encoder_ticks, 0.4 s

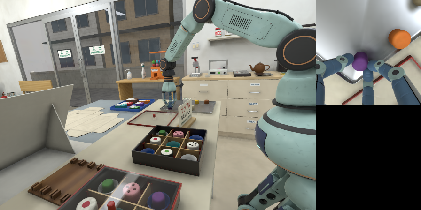R joints 27 49 80 4 46 -136, 512 -271 34, -1 0 -100, -27 96 1, 18, tips 0 -36 147, 7 3 148, -7 3 148. Torso joints 290. Base. Camera 196 653 320, 38 -88 -27, -92 -38 -7
2354,2601,2957,2098,2570,506,18,0,-36,147,7,3,148,-7,3,148,290,0,0,2048

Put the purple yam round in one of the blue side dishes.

2356,2578,2961,2097,2588,506,14,0,-27,144,-8,-4,139,8,-5,139,290,0,0,2048
